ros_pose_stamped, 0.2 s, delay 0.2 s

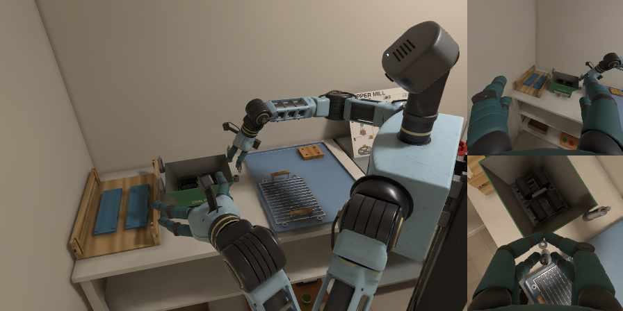R 597 -70 232, 40 10 -91, 24 -97 0, 0, tips 19 -9 130, 19 7 129, -19 15 131, -19 -15 131. L 368 395 489, 88 -43 -21, -43 -90 7, 112, tips 19 66 131, 19 -66 131, -19 -66 131, -19 66 131. Base. Camera 13 743 897, 49 -68 -54, -83 -55 -6
right_pose: {position: {x: 0.5966, y: -0.0702, z: 0.2316}, orientation: {x: -0.970, y: -0.118, z: -0.211, w: 0.023}}
right_gripper: {position: 0.0001}
right_thumb: {thumb_x: 0.0187, thumb_y: -0.0093, thumb_z: 0.1297}
right_index: {index_x: 0.0186, index_y: 0.0070, index_z: 0.1286}
right_middle: {middle_x: -0.0186, middle_y: 0.0152, middle_z: 0.1309}
right_ring: {ring_x: -0.0186, ring_y: -0.0148, ring_z: 0.1310}
left_pose: {position: {x: 0.3682, y: 0.3953, z: 0.4891}, orientation: {x: 0.763, y: -0.151, z: 0.607, w: 0.163}}
left_gripper: {position: 0.1117}
left_thumb: {thumb_x: 0.0186, thumb_y: 0.0661, thumb_z: 0.1310}
left_index: {index_x: 0.0186, index_y: -0.0661, index_z: 0.1310}
left_middle: {middle_x: -0.0186, middle_y: -0.0661, middle_z: 0.1310}
left_ring: {ring_x: -0.0186, ring_y: 0.0661, ring_z: 0.1310}
base: {forward: 0.0000, left: 0.0000, turn_left: 0.000}

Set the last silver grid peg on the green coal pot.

right_pose: {position: {x: 0.5976, y: -0.0631, z: 0.2248}, orientation: {x: -0.968, y: -0.127, z: -0.214, w: 0.027}}
right_gripper: {position: 0.0000}
right_thumb: {thumb_x: 0.0187, thumb_y: -0.0092, thumb_z: 0.1297}
right_index: {index_x: 0.0186, index_y: 0.0068, index_z: 0.1286}
right_middle: {middle_x: -0.0186, middle_y: 0.0077, middle_z: 0.1285}
right_ring: {ring_x: -0.0186, ring_y: -0.0073, ring_z: 0.1285}
left_pose: {position: {x: 0.3679, y: 0.3944, z: 0.4895}, orientation: {x: 0.763, y: -0.151, z: 0.607, w: 0.163}}
